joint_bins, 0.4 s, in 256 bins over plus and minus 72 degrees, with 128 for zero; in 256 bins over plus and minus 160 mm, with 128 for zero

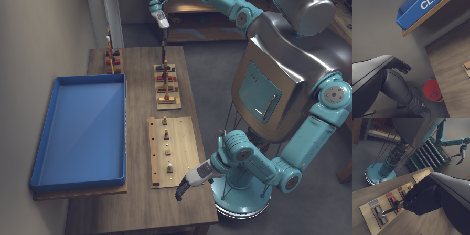R joints 23 89 -30 59 124 -100 -124, 277 -606 240, 1 -2 -100, -6 100 -2, 0, tips 14 39 124, 23 51 125, 6 57 125. L joints 43 17 -10 108 18 -106 15, 537 247 292, 0 0 -100, -100 0 0, 96, tips 15 12 123, 21 -106 124, 4 -106 125. Torso joints 396. Base. Camera 782 552 1104, -30 -56 -77, -90 43 4

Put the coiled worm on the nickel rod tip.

128 127 128 127 127 128 127 1 128 128 128 128 128 128 128 128 128 128 128 128 128 128 128 128 255 128 128 128 128 128 128 128 128 128 128 128 128 128
